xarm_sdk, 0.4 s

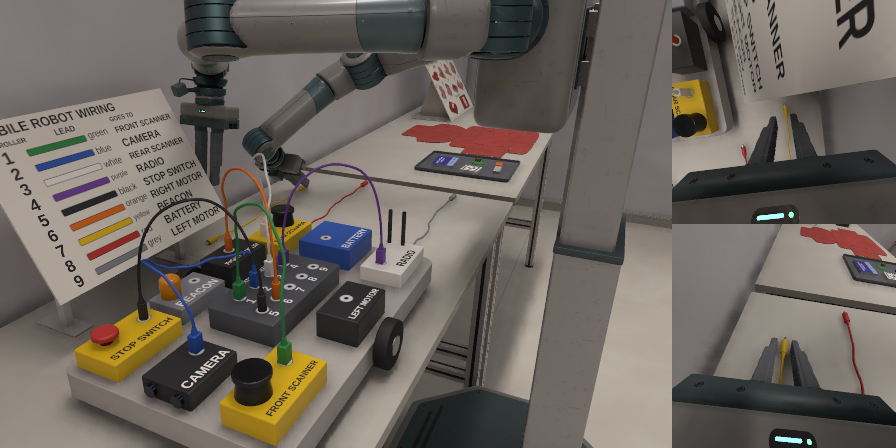R 682 -174 28, 1 -79 -62, -100 -1 0, 25. L 679 241 158, 0 17 -99, 100 0 0, 25. Base. Camera -110 1161 542, 41 -82 -39, -89 -45 0
right.set_servo_cartesian([681.5, -173.6, 28.1, 179.8, -51.9, -89.2])
right.set_gripper_position(165)
left.set_servo_cartesian([678.6, 240.7, 157.8, 180.0, -9.9, 89.9])
left.set_gripper_position(165)
base.move(0.0, 0.0, 0.0)

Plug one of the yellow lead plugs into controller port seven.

right.set_servo_cartesian([681.7, -179.5, 16.6, 179.9, -51.9, -89.2])
left.set_servo_cartesian([678.4, 241.3, 157.8, 180.0, -9.8, 89.9])
base.move(0.1, -0.1, 0.0)
